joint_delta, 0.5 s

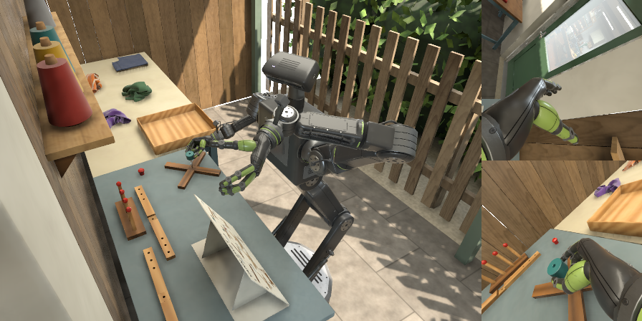R joints 118 147 -146 118 0 0 124, 292 -464 99, 79 45 -41, 49 -87 -2, 21, tips 16 22 124, 15 70 125, 7 45 63, -11 43 56, -22 41 51. L joints 4 129 30 117 -112 63 0, 484 334 649, 97 -26 -2, -24 -91 33, 96, tips 15 12 123, 21 -106 124, 4 -106 125, -13 -107 122, -28 -104 102. Torso joints 455. Base. Camera 741 933 1151, -37 -71 -60, -88 48 -2

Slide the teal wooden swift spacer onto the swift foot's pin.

R495498504505503495501485t501515497i501485496m500499500r500500500l500500500 B500500500
